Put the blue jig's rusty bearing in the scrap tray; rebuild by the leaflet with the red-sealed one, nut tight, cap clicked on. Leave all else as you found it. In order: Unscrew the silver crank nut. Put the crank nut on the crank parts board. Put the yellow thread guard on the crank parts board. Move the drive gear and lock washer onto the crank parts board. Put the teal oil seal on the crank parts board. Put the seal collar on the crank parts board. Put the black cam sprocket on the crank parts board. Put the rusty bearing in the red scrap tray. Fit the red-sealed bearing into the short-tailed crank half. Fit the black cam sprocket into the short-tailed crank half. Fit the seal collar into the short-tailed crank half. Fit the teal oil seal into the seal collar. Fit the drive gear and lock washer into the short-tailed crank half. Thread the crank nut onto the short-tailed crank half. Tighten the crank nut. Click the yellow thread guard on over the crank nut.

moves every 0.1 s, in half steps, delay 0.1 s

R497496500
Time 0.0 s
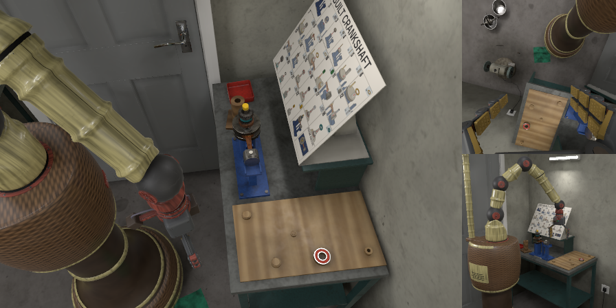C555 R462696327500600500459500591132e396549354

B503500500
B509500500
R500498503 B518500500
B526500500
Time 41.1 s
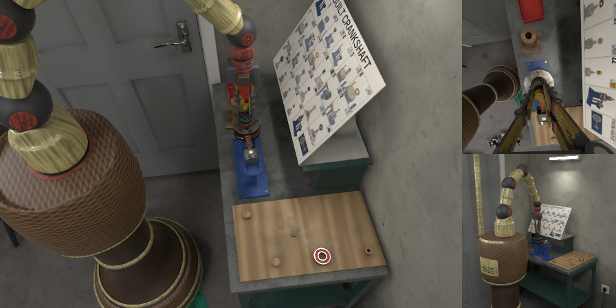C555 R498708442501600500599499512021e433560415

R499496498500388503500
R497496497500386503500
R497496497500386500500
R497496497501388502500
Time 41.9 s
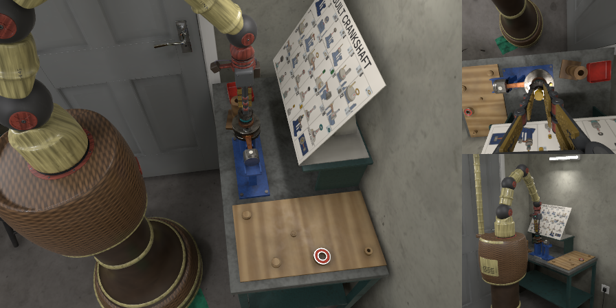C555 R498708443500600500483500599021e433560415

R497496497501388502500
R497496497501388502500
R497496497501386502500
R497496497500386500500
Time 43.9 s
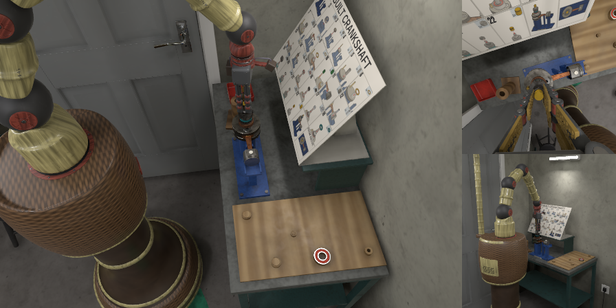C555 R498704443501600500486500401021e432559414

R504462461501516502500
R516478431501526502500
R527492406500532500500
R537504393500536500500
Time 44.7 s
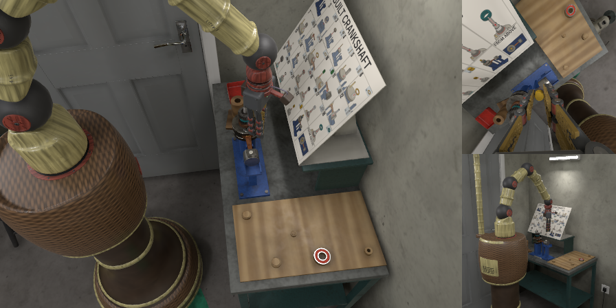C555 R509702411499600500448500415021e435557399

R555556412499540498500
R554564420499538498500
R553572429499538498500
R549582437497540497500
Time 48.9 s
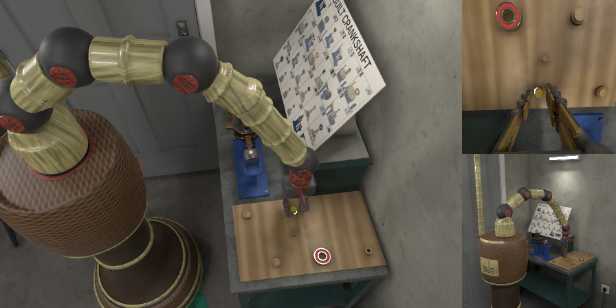C555 R535765378500600500401500488031e471612382

hold
hold
hold
hold
hold
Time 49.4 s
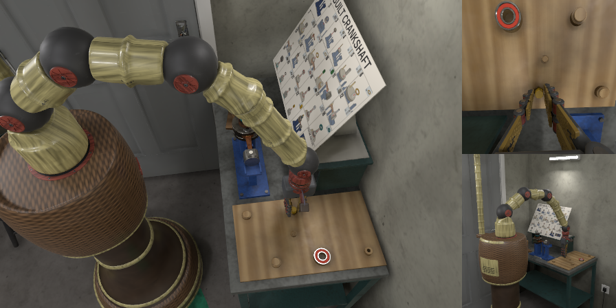C555 R535765378500600500401500488018e471612382

R498496501500500500493
hold
R497488503
R496472501
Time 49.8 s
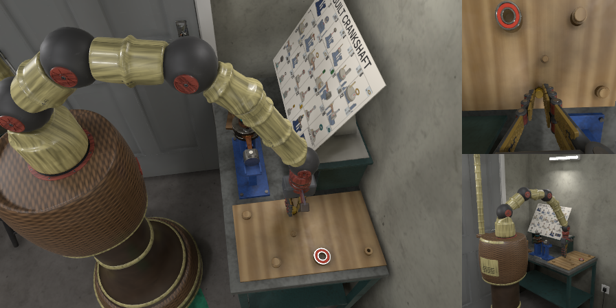C555 R535765378500600500401500488018e471611382

R492456496
R483450488
R463458476
R442470460
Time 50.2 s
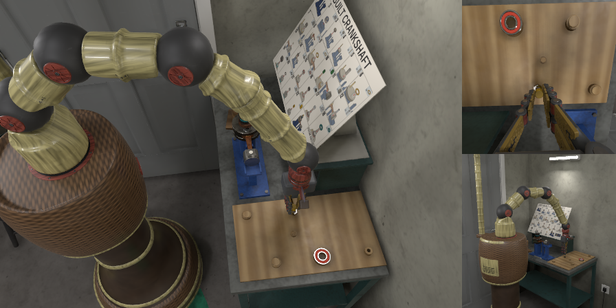C555 R534758377500600500401500488018e469605381

R427486448
R422502442
R432518452
R452532467
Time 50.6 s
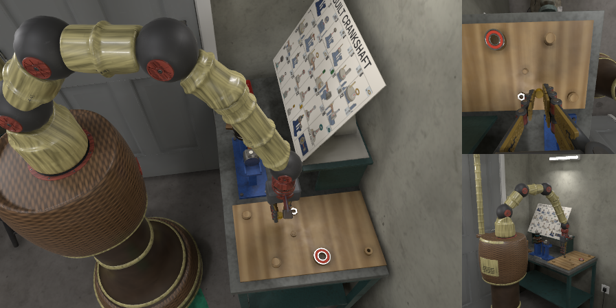C555 R521755367500600500401501488018e463597375

R476538483
R489540496
R497532500
R498522501
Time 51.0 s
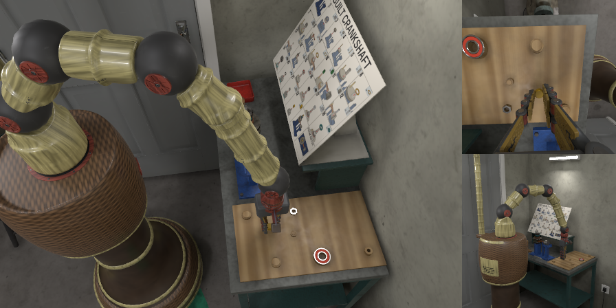C555 R514763363499600500401499488018e464602371

R496510501
R496502501
hold
hold
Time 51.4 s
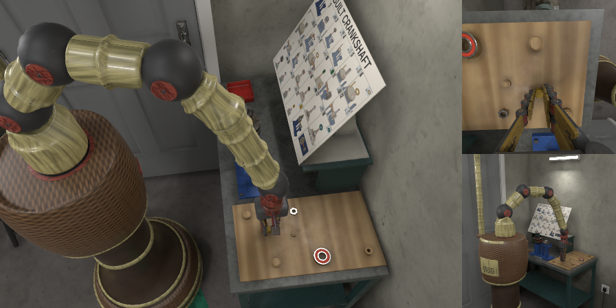C555 R514767363500600500401500488018e465605371

R498496501499500498540
R498496501499500498540
R497496500500500500540
R497496500500500500540
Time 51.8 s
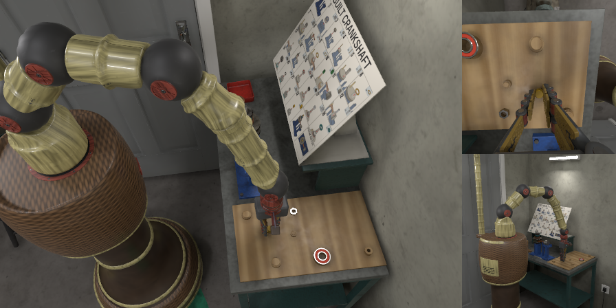C555 R514767363500600500401500488018e465605371

R498496501500500500540
R497496503500500500540
hold
hold
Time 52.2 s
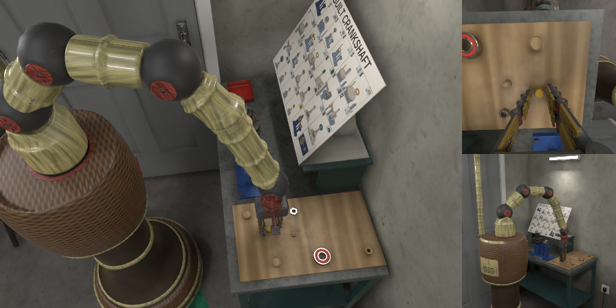C555 R514767363500600500401500488037e465605371

hold
hold
hold
hold
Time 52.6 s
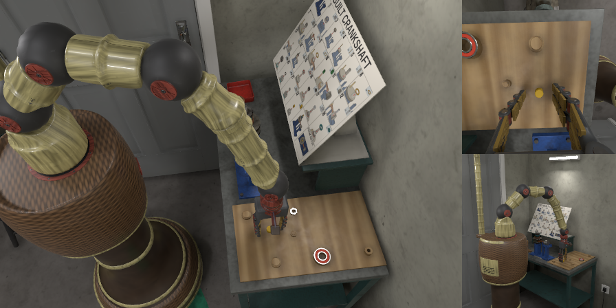C555 R514767363500600500401500488062e465605371

R498484501
R498460501
R498430504
R496404508
R492390519
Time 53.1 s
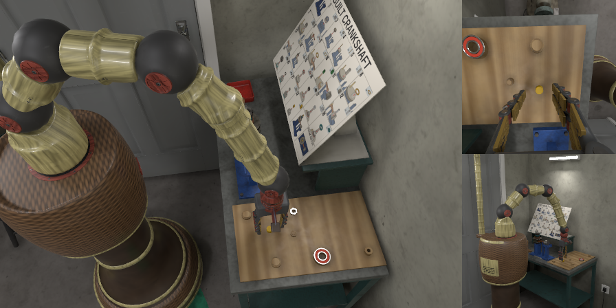C555 R514760363500600500401500488062e463599372

R491386530
R488392546
R485396558
R483404571
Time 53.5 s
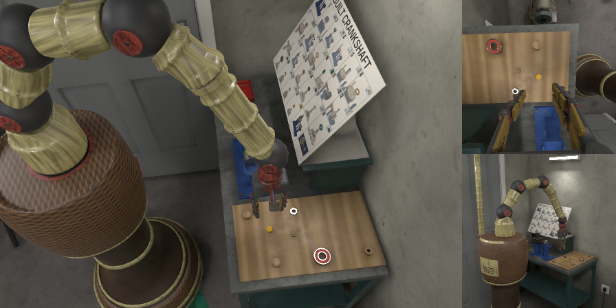C555 R513737369501600500401501488062e454581376

R482412579
R480420586
R478426593
R477434599
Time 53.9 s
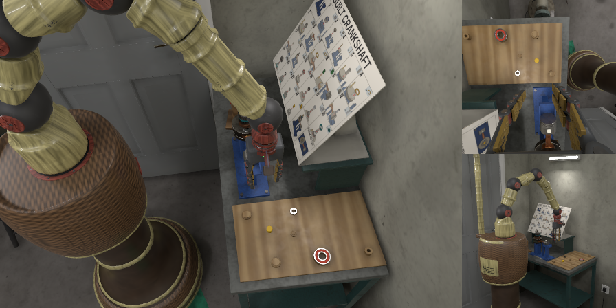C555 R509717387501600499401501488062e442565388

R475442603
R475450605
R475454608
R476460610
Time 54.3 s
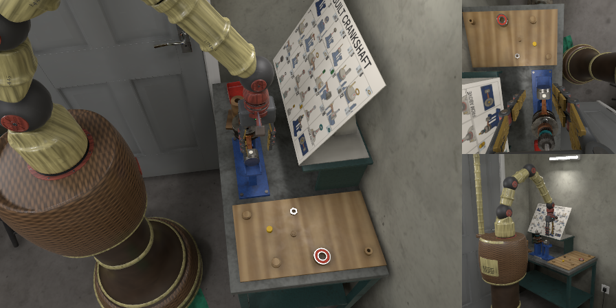C555 R505707405501600499401500488062e436559396

R476468613
R474478611
R476486607
R480498589
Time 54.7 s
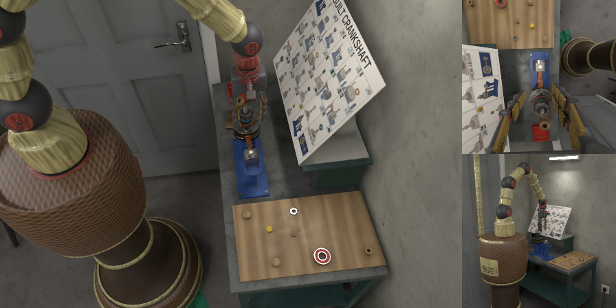C555 R500700431500600499401500488062e430556409

R486512563
R491530533
R496548511
R498552501
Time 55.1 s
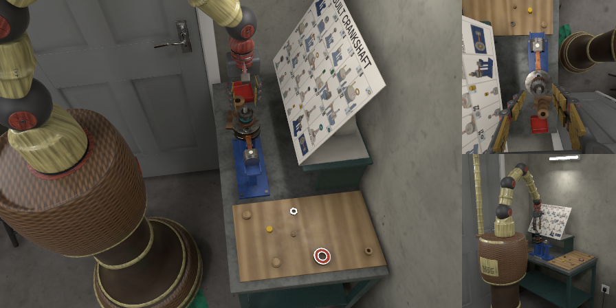C555 R498705443500600499401500488062e432560414

R499542498
R499524498
R497510497
R497500497
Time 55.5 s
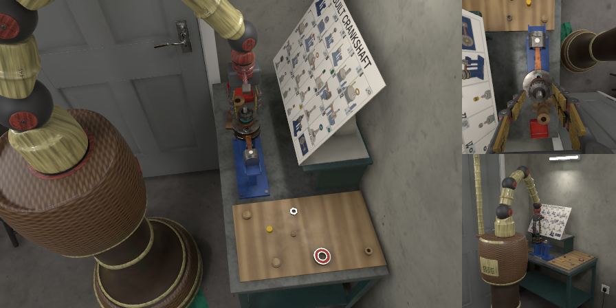C555 R498713443500600500401500488062e435563416

hold
hold
hold
hold
R499498496
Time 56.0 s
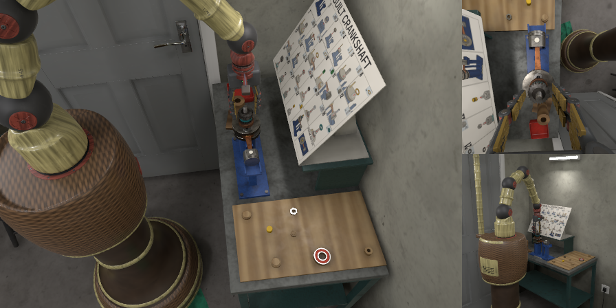C555 R498713443500600500401500488062e435563416

R499498493
hold
hold
hold
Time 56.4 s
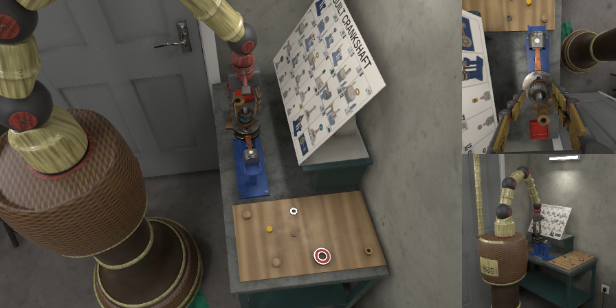C555 R498713442500600500401500488062e435563415

R499496498500498500481
hold
hold
hold
hold
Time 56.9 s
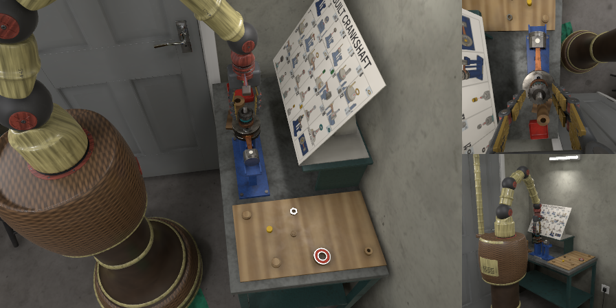C555 R498713443500600500401500487059e435563416

hold
hold
hold
hold
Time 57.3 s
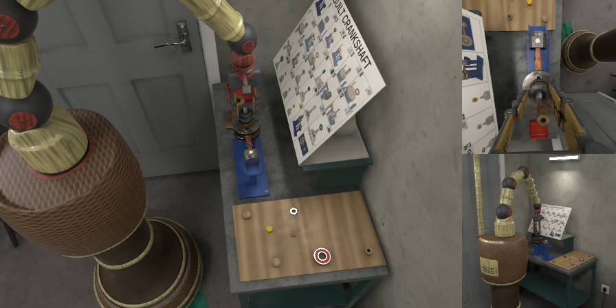C555 R498713443500600500401500487047e435563416

R497498497500502500493
R497486497500500500504
R497466497
R499446498
R499436498
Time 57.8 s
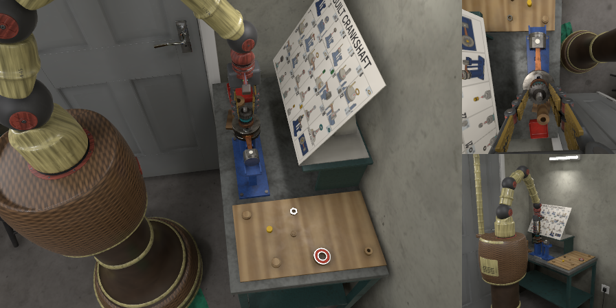C555 R498709442500600500401500487047e432560414

R495432491
R490436478
R483444454
R476452426
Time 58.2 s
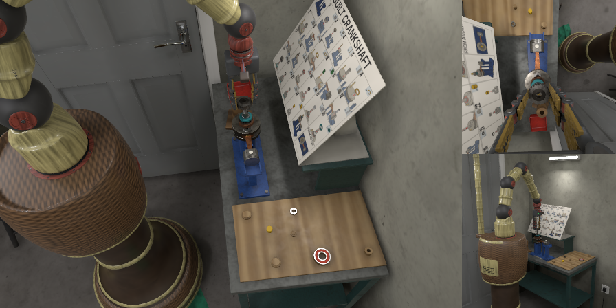C555 R496697440500600500401500487047e425553410

R477466402
R484480392
R497500389
R511518390
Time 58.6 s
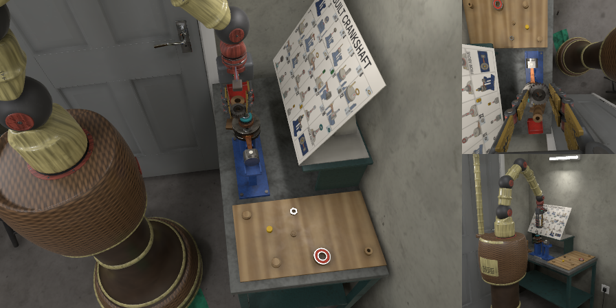C555 R493691420500600501401500487047e420548399

R522536397
R532550407
R540560419
R544570428
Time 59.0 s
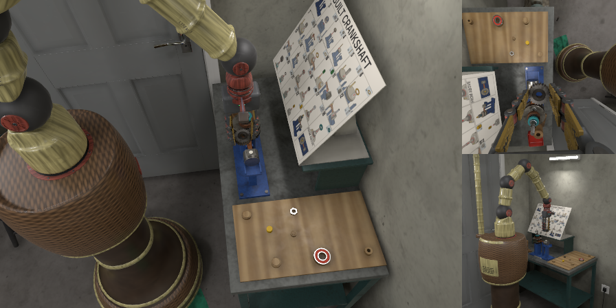C555 R498700400499600501401499487047e430554392

R545578438
R544586449
R541592459
R538598467
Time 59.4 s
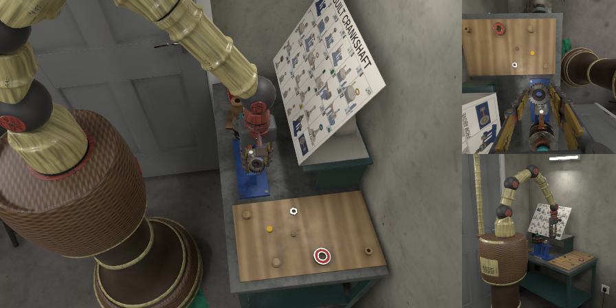C555 R508717388499600500401499487047e444567387

R534600475
R528602480
R524606485
R517608489
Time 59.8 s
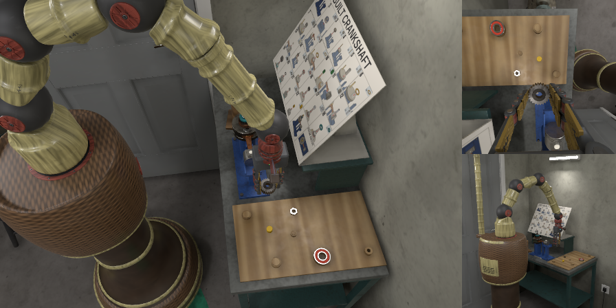C555 R514735383499600500401499487047e454580385

R511604494
R506594498
R500576500
R498554501
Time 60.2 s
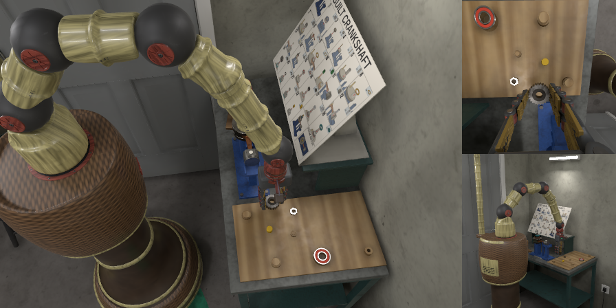C555 R518759381499600500401499487047e465600383

R498536501
R498524501
R498512501
R497502503
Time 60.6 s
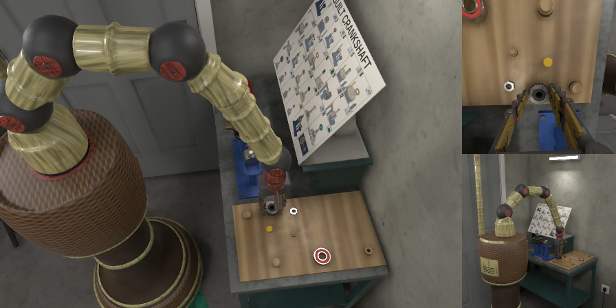C555 R517767381500600500401500487047e466605383

hold
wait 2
R497498500500500500510
hold
hold
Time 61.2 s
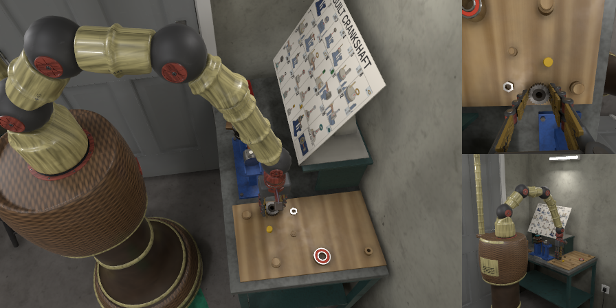C555 R518767381500600500401500487047e467606383

hold
hold
hold
R497492503
R497470503
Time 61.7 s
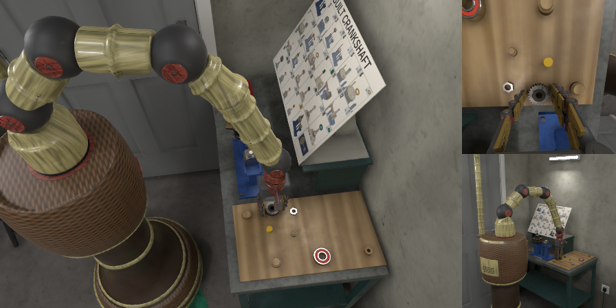C555 R518767381500600500401500487057e467606383

R498442501
R498414501
R495398504
R496388508
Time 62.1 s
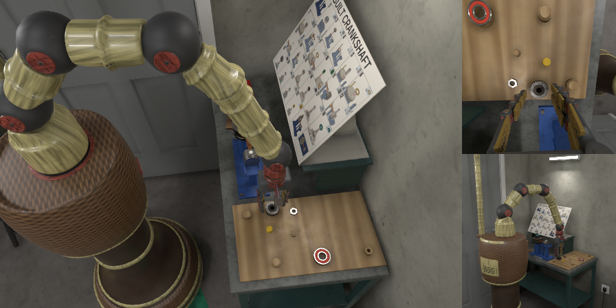C555 R517758381500600500401500487057e463598383

R496386511
R494388518
R492388522
R489390527
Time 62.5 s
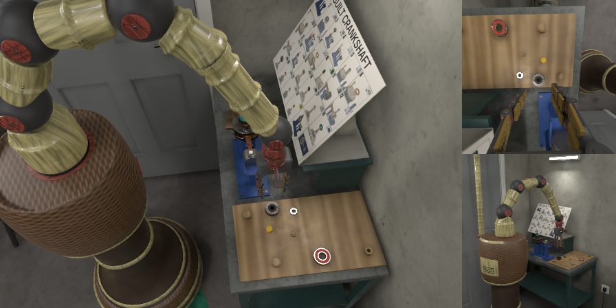C555 R516732384501600500401500487057e452576386

R488390533
R486394543
R484398549
R480404558
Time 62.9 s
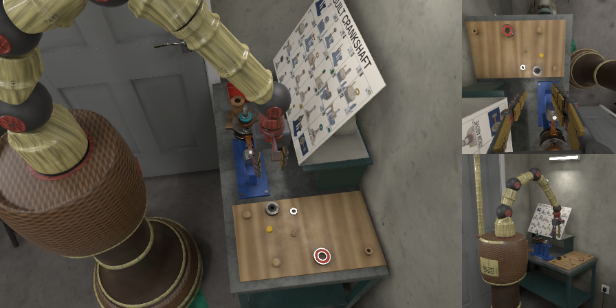C555 R515713390501600500401501487057e443565389

R479410566
R474420575
R473428584
R468444593
